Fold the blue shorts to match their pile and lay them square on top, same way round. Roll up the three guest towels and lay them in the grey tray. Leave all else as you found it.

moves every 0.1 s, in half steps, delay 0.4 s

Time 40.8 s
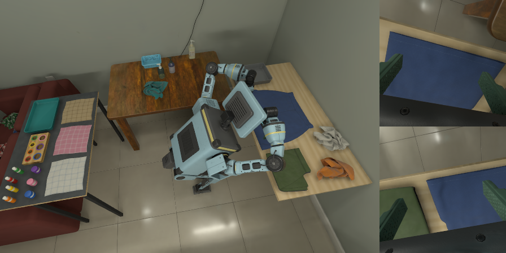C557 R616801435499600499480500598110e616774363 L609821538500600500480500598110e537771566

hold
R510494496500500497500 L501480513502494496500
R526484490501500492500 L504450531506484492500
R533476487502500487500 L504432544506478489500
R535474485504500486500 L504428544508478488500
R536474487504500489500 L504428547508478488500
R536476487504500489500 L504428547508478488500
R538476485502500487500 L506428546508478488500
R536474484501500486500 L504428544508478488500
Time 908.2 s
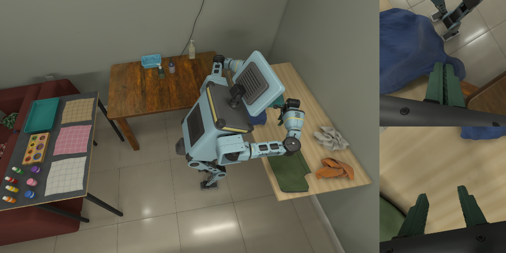C557 R657812461493600501522500598043e639765386 L601812525473588462418499557003e552772588

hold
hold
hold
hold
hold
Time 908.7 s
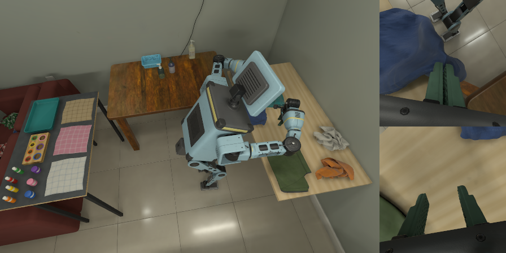C557 R657812461493600501522500598043e639765386 L601812525473588462418499557003e552772588

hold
L500500497 B500501500
L502500493 B500503500
L502500490499500499500 B500505500
L501498489 B500507500
L501498486 B500508500
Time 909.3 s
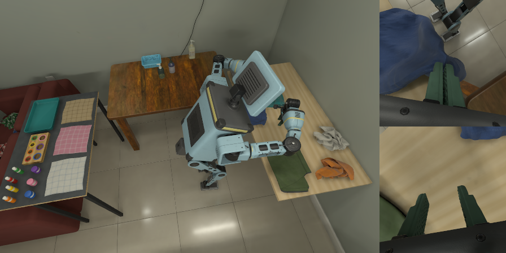C557 R657812461493600501522500598043e639765386 L601812525473588462418499557003e552772588

L503498482 B500509500
L504500478 B500511500
L504500475 B500512500
L503500473 B500513500
L505498472 B500514500
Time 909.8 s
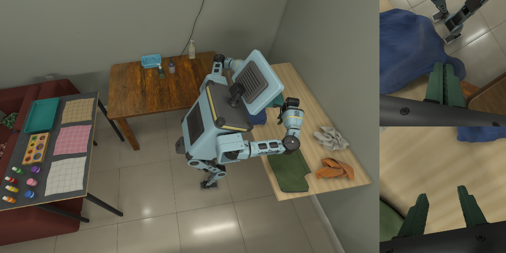C557 R656812464493600501522500598043e639765389 L601812525474588461418500557003e553773591

L505498472 B500515500
L505500469e526500493 B500516500
L503500468 B500516501
L503498468 B500516501
L503498468 B500516500
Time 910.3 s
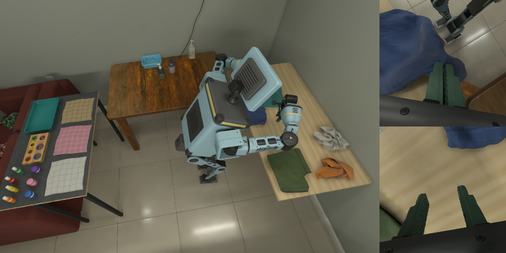C557 R655812471493600501522500598043e638765396 L602812525474588461418500557003e558775596

L505498469 B500516500
L506498471 B500515500
L505500472 B500515500
L503500470 B500514500
L503498473 B500513500
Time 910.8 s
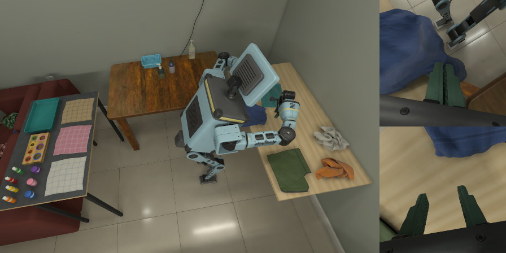C557 R654812480493600501522500598043e637765405 L601812525474588461418500557003e565776603

L503498476 B500512500
L504500478 B500511500
L504500480 B500510500
L502500485 B500508500
L501498489 B500506500
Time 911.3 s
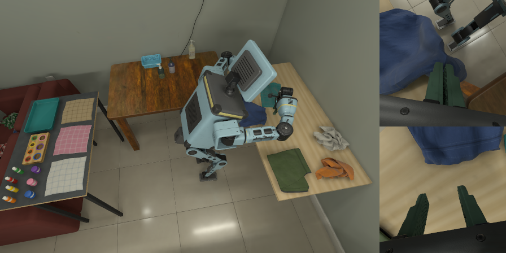C557 R653812488493600501522500598043e636765414 L602812525474588461417500556003e572778608

L501498489 B500505500
hold
L500500497
hold
hold
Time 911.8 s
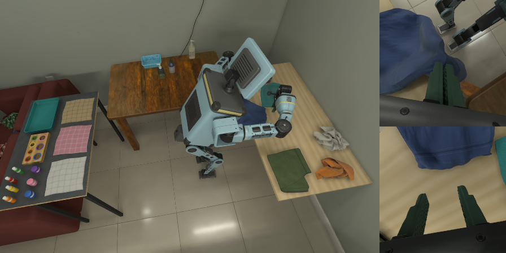C557 R652812493493600501522500598043e635765418 L602812525474588461417500556003e575779610

hold
hold
hold
hold
hold
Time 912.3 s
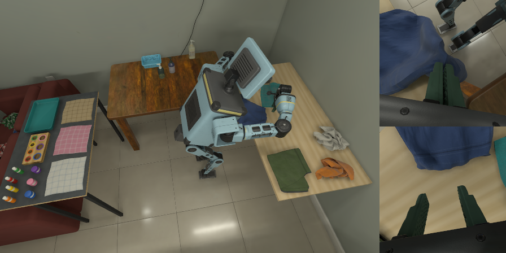C557 R652812493493600501522500598043e635765418 L602812525474588461417500556003e576779610

hold
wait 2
R496502511
R494504524500500500503
R492508531
R492508531500502500500
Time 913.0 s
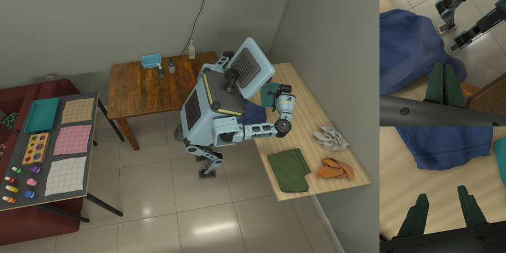C557 R652812493493600501522500598043e635765418 L602812525474588461417500556003e576779610

R489510533
R491512535
R491516535500502500500
R491518535500502500503
R492520534
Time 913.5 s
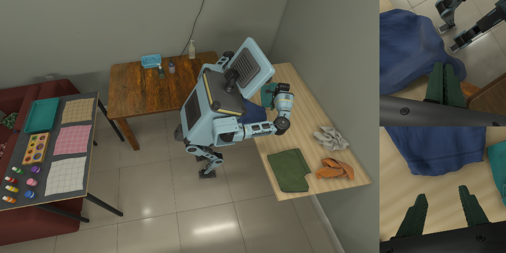C557 R651813499493600501522500598046e634766424 L602812525474588461417500556003e576779610

R492522534
R491524532500502500500
R491524529
R493524525
R494526524501502499500
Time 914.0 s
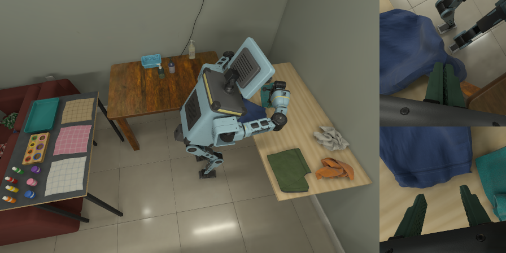C557 R648819510493600501523500597049e632768435 L602812525474588461417500556003e576779610

R494528521
R495530518500500500500
R496530517
R495532515
R496532511
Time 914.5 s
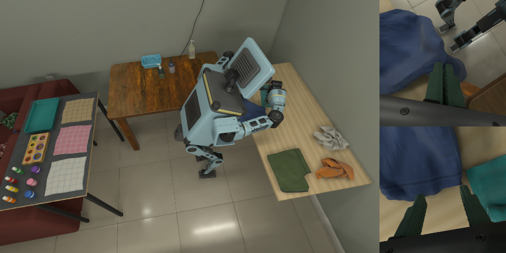C557 R646825517493600502525500597049e630771440 L602812525474588461417500556003e576779610

R497530508
R498526507
R498524507
R498514504
hold
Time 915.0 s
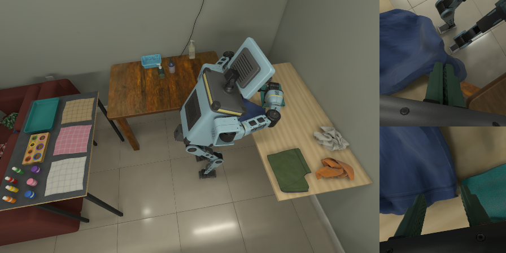C557 R644833521493600502525500597049e628776445 L602812525474588461417500556003e576779610

R500500500
hold
hold
R497504503
R494506502
R493508504
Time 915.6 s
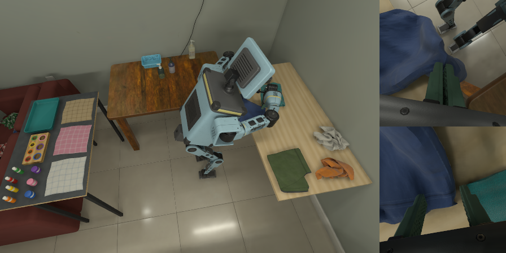C557 R644838522493600502525500597049e627778447 L602812525474588461417500556003e576779610

R493508504
R493510504
R494510502500500500497
R496510504
R497510503500500500497
R496510501
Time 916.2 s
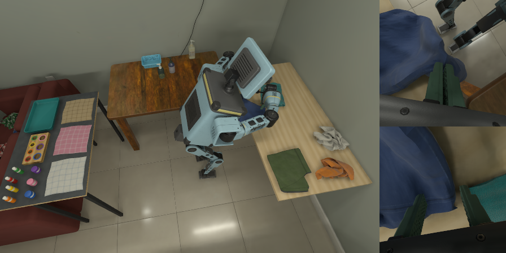C557 R643840523493600502525500597049e627779447 L602812525474588461417500556003e576779610

R496510501
R499510501
R499510501
R497512500
R499512499
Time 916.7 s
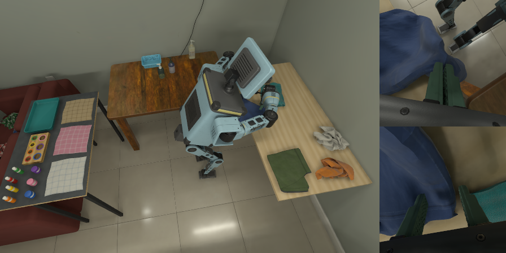C557 R641843524493600502525500597046e626780448 L602812525474588461417500556003e576779610

R500512500
R500512500
R500510500
R500510500
hold
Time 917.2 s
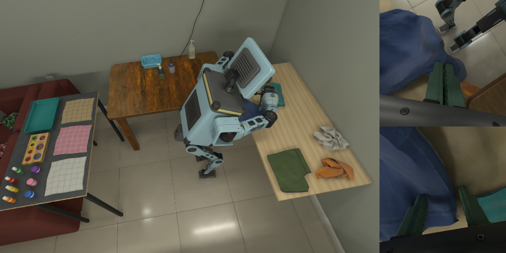C557 R641846524493600502525500597046e626782448 L602812525474588461417500556003e576779610

hold
hold
hold
hold
R500502500
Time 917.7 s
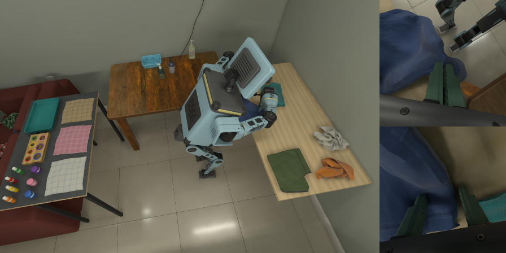C557 R641848524493600502525500597046e625783448 L602812525474588461417500556003e576779610

R500502500500500500495
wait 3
R500500500500500500496
hold
R500502500500500500494
hold
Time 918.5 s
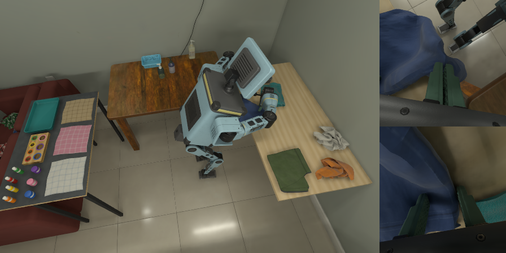C557 R641848524493600501525500597041e625783449 L602812525474588461417500556003e576779610

hold
hold
R500500500501500499495
hold
R501502501
hold
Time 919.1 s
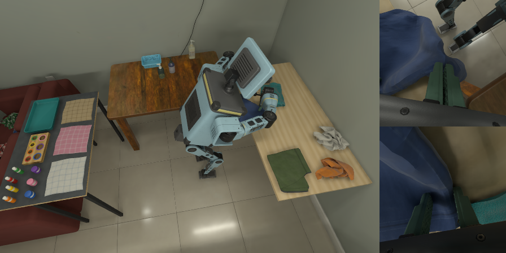C557 R641848524493600501525501597031e625783449 L602812525474588461417500556003e576779610

R500502500500500500495
hold
hold
hold
R500500500500500500495
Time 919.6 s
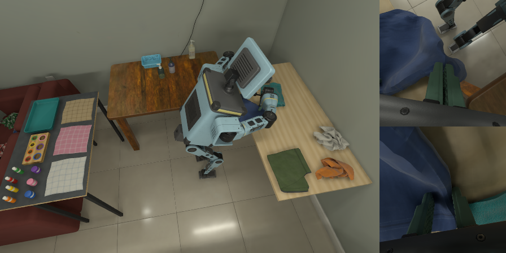C557 R641848524493600502525500597022e625783448 L602812525474588461417500556003e576779610

hold
R501502501
hold
R500502500500500500491
R500500500500500500491
R500502500500500500495
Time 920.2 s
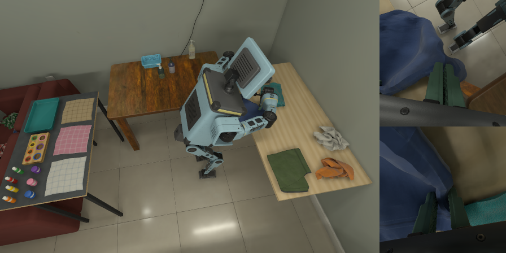C557 R641848524493600501525500597017e626783448 L602812525474588461417500556003e576779610

R500502500500500500495
hold
hold
R501502499
hold
